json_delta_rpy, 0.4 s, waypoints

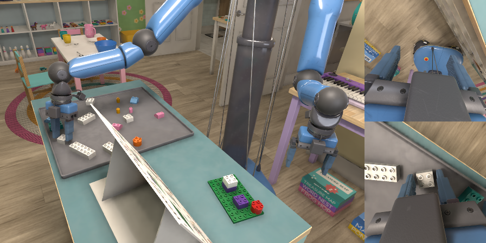R 574 -592 833, 26 1 -97, 1 -100 -1, 43. L 491 227 866, 0 0 -100, 0 -100 0, 94. Base. Camera 1198 21 1394, -82 -23 -53, -29 96 4

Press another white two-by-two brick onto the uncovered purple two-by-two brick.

{"right": {"position": {"x": -0.2, "y": 0.1, "z": -7.1}, "rotation": {"roll": -0.5, "pitch": -0.3, "yaw": 0.0}}, "left": {"position": {"x": 0.2, "y": 0.4, "z": -0.2}}, "base": {"forward": 0.3, "left": 0.2, "turn_left": 0.0}}
